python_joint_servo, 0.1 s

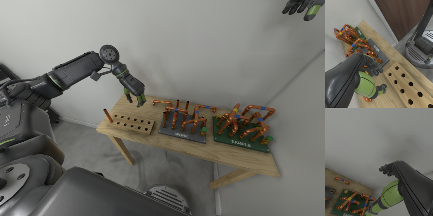R joints 129 26 -82 60 -94 99 -144, 551 -180 522, 0 0 -100, 100 -4 0, 96, tips 15 -12 123, 21 106 124, 4 106 125, -13 107 122, -28 104 102. L joints 80 65 -70 101 114 -87 -58, 416 277 181, 1 13 -99, 9 99 13, 30, tips 15 -24 125, 24 -69 125, 7 -69 126, -10 -40 66, -21 -39 60. Torso joints 455. Base. Camera 99 27 557, 64 22 -74, 32 -95 0
right.servo_j([2.250, 0.446, -1.432, 1.043, -1.641, 1.733, -2.521])
right.gripper.move(0.096)
right.move_thumb(0.015, -0.012, 0.123)
right.move_index(0.021, 0.106, 0.124)
right.move_middle(0.004, 0.106, 0.125)
right.move_ring(-0.013, 0.107, 0.122)
right.move_little(-0.028, 0.104, 0.102)
left.servo_j([1.400, 1.143, -1.214, 1.764, 1.984, -1.512, -1.019])
left.gripper.move(0.030)
left.move_thumb(0.015, -0.024, 0.125)
left.move_index(0.024, -0.069, 0.125)
left.move_middle(0.007, -0.069, 0.126)
left.move_ring(-0.010, -0.040, 0.066)
left.move_little(-0.021, -0.039, 0.060)
torso.move(0.455)
base.move(0.000, 0.000, 0.000)

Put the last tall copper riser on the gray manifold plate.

right.servo_j([2.247, 0.449, -1.433, 1.049, -1.641, 1.731, -2.518])
left.servo_j([1.366, 1.266, -1.218, 1.704, 2.069, -1.545, -1.222])
left.move_index(0.023, -0.069, 0.125)
torso.move(0.457)
